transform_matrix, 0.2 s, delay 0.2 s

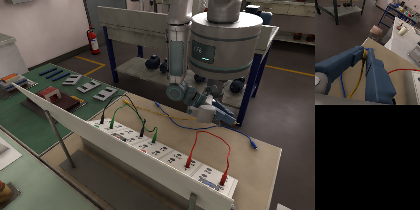R 339 324 888, -47 77 -44, 83 56 8, 11. Camera 917 609 1418, -48 -64 -60, -78 62 -4
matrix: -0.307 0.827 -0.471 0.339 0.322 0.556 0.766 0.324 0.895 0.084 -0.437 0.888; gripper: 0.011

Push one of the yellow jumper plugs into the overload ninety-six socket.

matrix: -0.443 0.780 -0.442 0.318 0.512 0.625 0.590 0.314 0.736 0.035 -0.676 0.923; gripper: 0.000
